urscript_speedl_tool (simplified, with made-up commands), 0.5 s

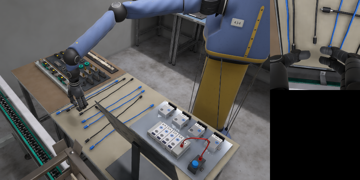R -350 1003 1008, -4 100 -5, 75 0 -66, 23, tips 0 -23 158, 15 22 160, -15 22 160. Base. Camera 1087, 1 65 76, 100 -2 0

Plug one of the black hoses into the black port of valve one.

speedl(in_tool([0.034, -0.002, 0.047, 0.00, 0.00, -0.01]), a=5)
rq_move(217)
set_thumb([0.000, 0.000, 0.000])
set_index([0.000, 0.000, 0.000])
set_middle([0.000, 0.000, 0.000])
set_base([0.000, 0.000, 0.000])
